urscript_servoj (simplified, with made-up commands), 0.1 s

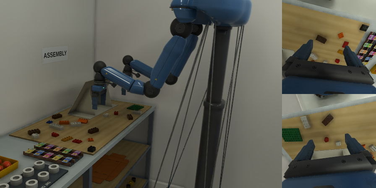R joints -11 14 100 0 -114 11, 500 -131 205, 0 0 -100, 0 100 0, 94. L joints 5 16 98 0 -114 -5, 518 257 205, 0 0 -100, 0 100 0, 94. Torso joints 831. Base. Camera -206 1684 690, 30 -92 -25, -94 -33 6
right: servoj([-0.1996, 0.2445, 1.7513, -0.0001, -1.9958, 0.1996])
right: rq_move(0)
left: servoj([0.0943, 0.2746, 1.7075, 0.0000, -1.9824, -0.0943])
left: rq_move(0)
set_torso([0.831])
set_base([0.000, 0.000, 0.0000])

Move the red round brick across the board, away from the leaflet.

right: servoj([-0.2005, 0.2425, 1.7555, -0.0004, -1.9973, 0.2003])
left: servoj([0.0949, 0.2724, 1.7119, 0.0002, -1.9838, -0.0948])
set_base([0.029, -0.004, -0.0028])
